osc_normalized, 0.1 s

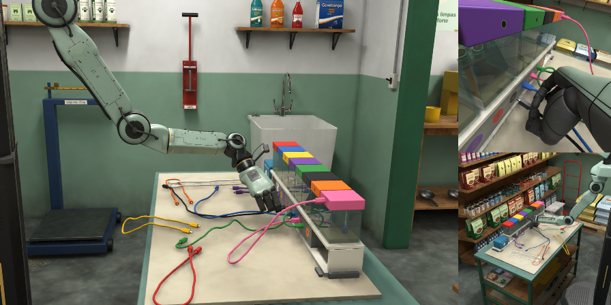R 707 -197 49, 40 -8 -91, -14 -99 3, 0, tips 23 45 129, 26 64 132, 8 54 74, -14 52 67. Base. Camera 31 -1440 595, 37 90 -24, 93 -37 2

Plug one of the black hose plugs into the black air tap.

[0.010, -0.005, -0.001, 0.000, 0.000, 0.000, 0.99, 0.000, 0.000, 0.000, 0.000, 0.000, 0.000, 0.000, 0.000, 0.000, 0.000, 0.000, 0.000, 0.000, 0.000, 0.000]
